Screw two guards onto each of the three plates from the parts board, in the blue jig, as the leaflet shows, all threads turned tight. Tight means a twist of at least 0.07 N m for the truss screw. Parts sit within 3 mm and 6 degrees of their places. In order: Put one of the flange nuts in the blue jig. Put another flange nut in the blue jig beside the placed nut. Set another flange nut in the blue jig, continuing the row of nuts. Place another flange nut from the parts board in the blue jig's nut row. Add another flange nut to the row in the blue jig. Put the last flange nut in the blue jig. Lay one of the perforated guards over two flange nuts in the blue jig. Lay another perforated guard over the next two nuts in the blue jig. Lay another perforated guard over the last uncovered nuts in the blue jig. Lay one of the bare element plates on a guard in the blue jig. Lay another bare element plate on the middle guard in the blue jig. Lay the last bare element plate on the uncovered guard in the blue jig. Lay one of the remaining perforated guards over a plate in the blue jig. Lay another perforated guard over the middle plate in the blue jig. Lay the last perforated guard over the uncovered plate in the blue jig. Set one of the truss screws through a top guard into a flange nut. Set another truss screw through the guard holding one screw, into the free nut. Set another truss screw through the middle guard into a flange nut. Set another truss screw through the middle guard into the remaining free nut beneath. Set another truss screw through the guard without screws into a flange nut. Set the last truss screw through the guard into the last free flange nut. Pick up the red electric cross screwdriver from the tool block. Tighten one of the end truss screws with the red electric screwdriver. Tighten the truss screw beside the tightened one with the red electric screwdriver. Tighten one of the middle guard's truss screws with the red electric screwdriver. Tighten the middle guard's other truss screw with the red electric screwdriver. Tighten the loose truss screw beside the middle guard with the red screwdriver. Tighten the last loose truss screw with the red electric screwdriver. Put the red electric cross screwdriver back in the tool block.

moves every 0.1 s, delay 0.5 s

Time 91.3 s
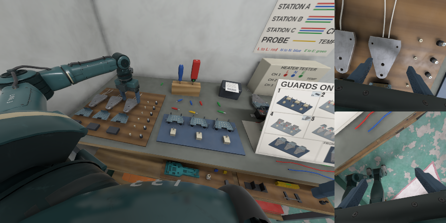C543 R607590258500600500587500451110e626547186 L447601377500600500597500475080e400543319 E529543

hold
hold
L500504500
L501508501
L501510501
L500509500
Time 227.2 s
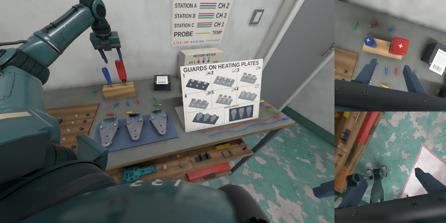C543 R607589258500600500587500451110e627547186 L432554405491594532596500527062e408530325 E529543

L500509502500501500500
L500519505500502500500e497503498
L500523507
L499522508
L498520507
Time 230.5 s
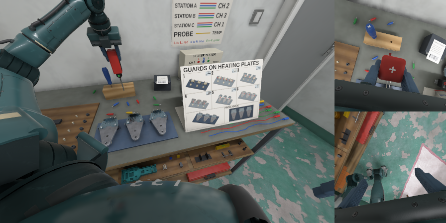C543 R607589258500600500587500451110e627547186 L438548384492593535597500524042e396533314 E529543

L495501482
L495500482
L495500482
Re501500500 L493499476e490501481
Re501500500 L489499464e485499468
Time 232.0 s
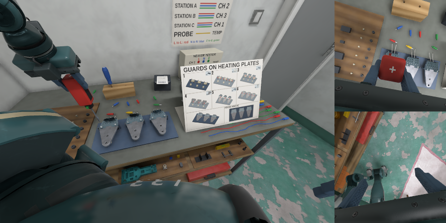C543 R607588258500600500587500451110e627547186 L424554331492593535597500524042e375536270 E529543

L498508501e499495489
L498508500e500492488
L499505499e500494491
L500505500
L500507500
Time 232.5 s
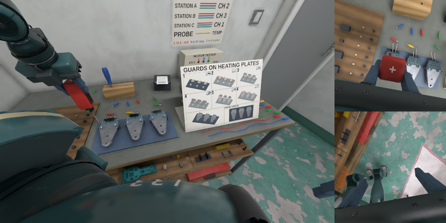C543 R607589258500600500587500451110e627547186 L424555331492593535597500524042e375537269 E529543

L500508500
L500511501
L500512501
hold
hold
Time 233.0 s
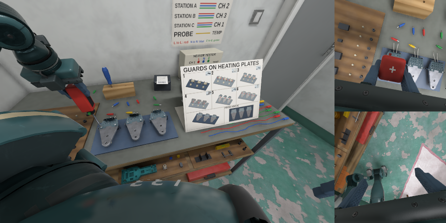C543 R607589258500600500587500451110e626547186 L423560331492593535597500524042e374534265 E529543

hold
hold
hold
L499512502
hold
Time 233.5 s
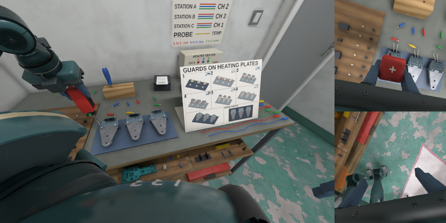C543 R607589258500600500587500451110e626547187 L423560331492593536597500524042e374534264 E529543

L500512502
L500513503
hold
hold
L499513502
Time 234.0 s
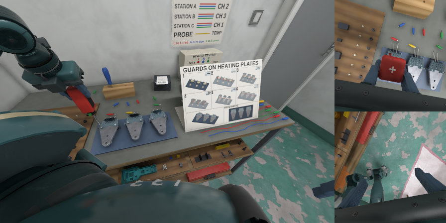C543 R607589258500600500587500451110e626547187 L423560331492593536597499524042e374534264 E529543

hold
hold
hold
hold
hold
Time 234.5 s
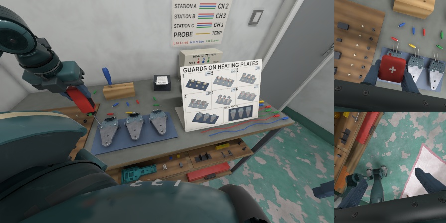C543 R607589258500600500587500451110e626547187 L423560331492593536597500524042e374534264 E529543

hold
hold
L500512502
hold
hold
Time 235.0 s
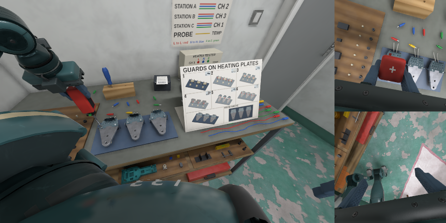C543 R607589258500600500587500451110e626547187 L423560331492593536597499524042e374534264 E529543

hold
hold
hold
hold
hold
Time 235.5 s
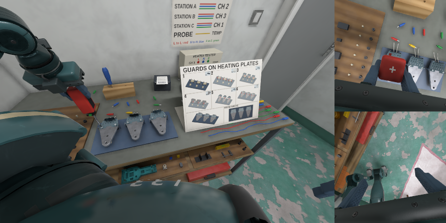C543 R607589258500600500587500451110e626547187 L423561331491593536597500524042e374534264 E529543

hold
hold
hold
L500506502
L500501502499503500500
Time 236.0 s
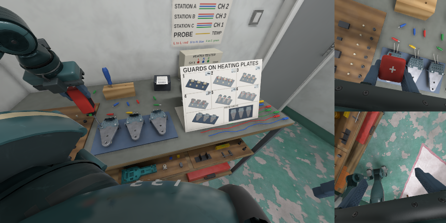C543 R607589258500600500587500451110e626547187 L423561331491593536596499527042e374534264 E529543

L500500501499497500500
L501500500500491500500
L501499500500488500500
L501498501500487500500
L500497500500491500500e501491504
L500497500
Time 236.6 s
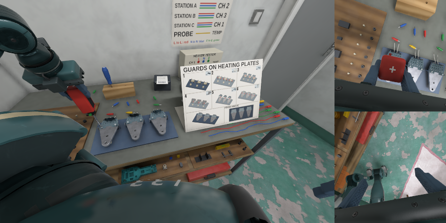C543 R607588258500600500587500451110e627547186 L423560331490593534595499531042e375533265 E529543

hold
hold
hold
L506493501500503500500e501493503
L514487503500507500500e503489511
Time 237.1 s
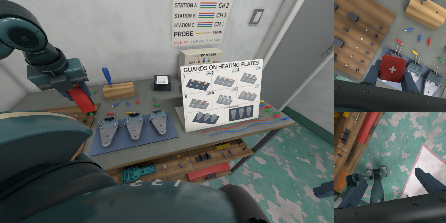C543 R607588258500600500587500451110e627547186 L423560331483593532588500547042e375530268 E529543

L525491506500512501500e504495524
L531497508500515501500e504505533
L528502507500513500500
L520504504501509500500
L510502502501505500500
hold
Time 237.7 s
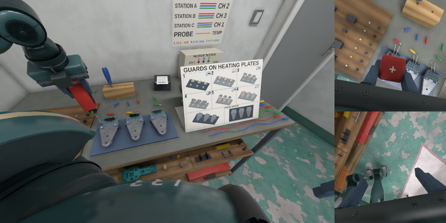C543 R607589258500600500587500451110e627547186 L427556332486593533592500540042e377527274 E529543

hold
hold
L501502499
L501505499
L500506500
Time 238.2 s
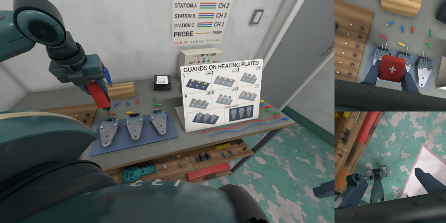C543 R607589258500600500587500451110e627547186 L438557335492593536597500523042e378530284 E529543

L500507500
L501508500
L501512501
hold
L500512502
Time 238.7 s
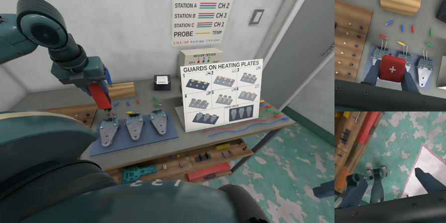C543 R607589258500600500587500451110e627547186 L438559334492593535597500523042e378529283 E529543

hold
L501513502
hold
hold
hold
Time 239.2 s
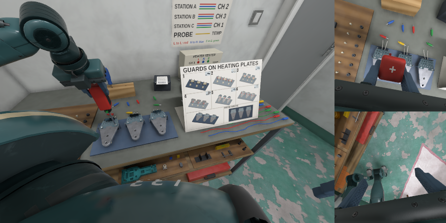C543 R607589258500600500587500451110e626547187 L438560335491593536597500523042e378529282 E529543

hold
hold
L500513503
hold
hold
